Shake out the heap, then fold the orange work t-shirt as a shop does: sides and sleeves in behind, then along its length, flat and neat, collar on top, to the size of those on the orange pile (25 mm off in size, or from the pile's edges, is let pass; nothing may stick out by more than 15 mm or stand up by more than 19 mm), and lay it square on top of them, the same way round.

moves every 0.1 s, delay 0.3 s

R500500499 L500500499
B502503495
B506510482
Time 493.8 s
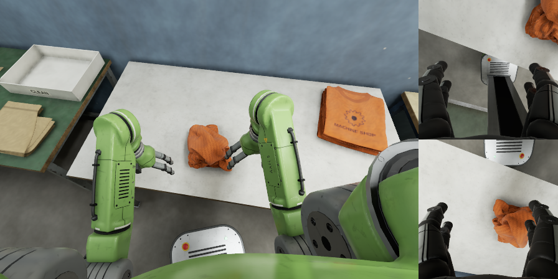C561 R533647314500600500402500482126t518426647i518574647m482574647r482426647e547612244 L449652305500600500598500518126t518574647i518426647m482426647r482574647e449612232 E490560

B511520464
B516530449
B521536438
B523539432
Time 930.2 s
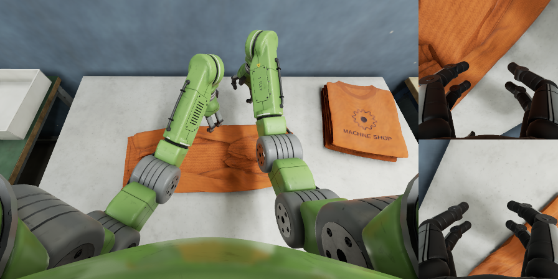C564 R537654382499598518566514426061t518461647i518538647m482539647r482461646e544613297 L497655347498600502434497575061t518539647i518461646m482461646r482539646e467617280 E500563

hold
hold
hold
R500499500 L499500501
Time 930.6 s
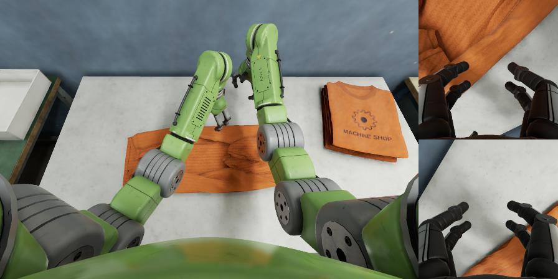C564 R538655385500599514571510430061t518461647i518538647m482539647r482461646e544610301 L502656348500600499430500571061t518539647i518461646m482461646r482539646e469615281 E500563

hold
hold
hold
B499500503
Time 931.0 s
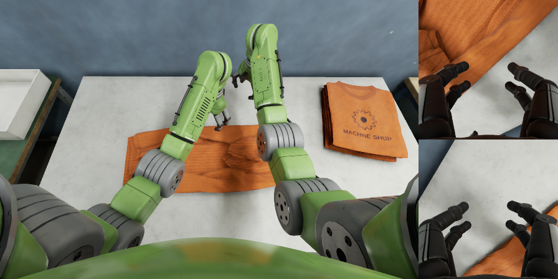C564 R538655385500599514571510430061t518461647i518538647m482539647r482461646e544610301 L502656348500600499430500571061t518539647i518461646m482461646r482539646e469615282 E500563

B497500510
B494499522
B491499534
B488498546
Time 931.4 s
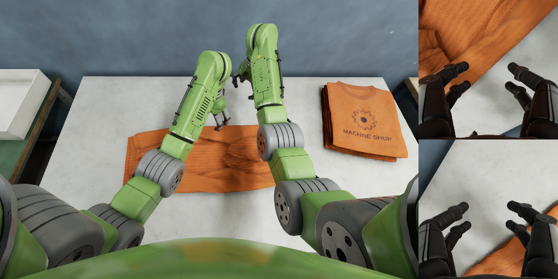C564 R538654385500599514570510430061t518461647i518538647m482539647r482461646e544610301 L502656348500600499430500571061t518539647i518461646m482461646r482539646e469615282 E500563

B485498555
B483498564
B482498571
B480497576
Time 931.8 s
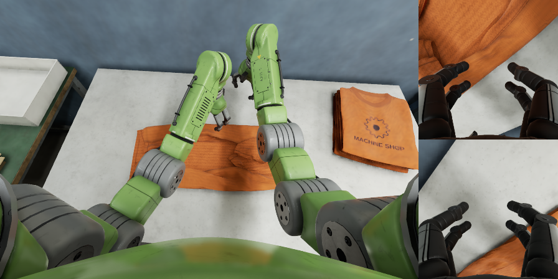C564 R538655384500599514570510430061t518461647i518539647m482539647r482461646e543610300 L502656348500600499430500571061t518539647i518461646m482461646r482539646e469615281 E500563

B479496579
B478496581
B479496581
B479497579
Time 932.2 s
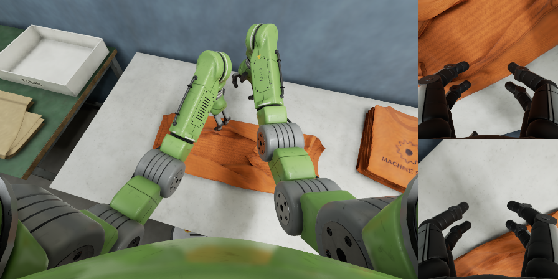C564 R538654385500599514570510430061t518461647i518538647m482539647r482461646e544610301 L502656348500600499430500571061t518539647i518461646m482461646r482539646e470615282 E500563

B481497575
B482497569
B484497562
B486498552
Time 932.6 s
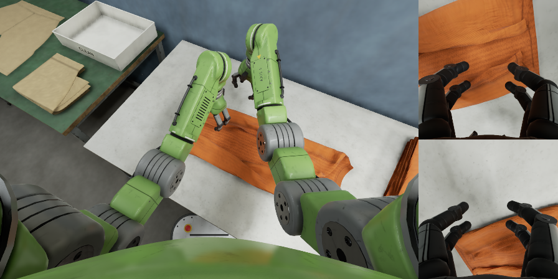C564 R538654385500599514570510430061t518461647i518539647m482539647r482461646e544610301 L502656348500600499430500571061t518539647i518461646m482461646r482539646e469615282 E500563

B489499542
B492499531
B495499519
L500500500 B498500508
